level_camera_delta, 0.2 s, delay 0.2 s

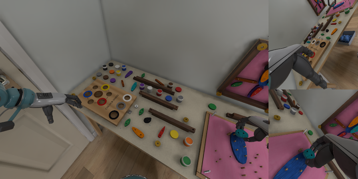R 482 491 179, 1 100 0, 11 -1 99, 35, tips 15 20 125, 23 70 125, 6 69 125. L -289 415 235, 0 100 0, -76 0 -64, 96, tips 15 12 123, 23 -106 124, 6 -106 125. Base. Head 0 49. Camera 554, 0 75 66, 100 0 0

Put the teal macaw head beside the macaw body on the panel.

R502509503500499499486t500504499i500498500m500498499 Lt500500500i500500500m500500500 B500500500 E500500
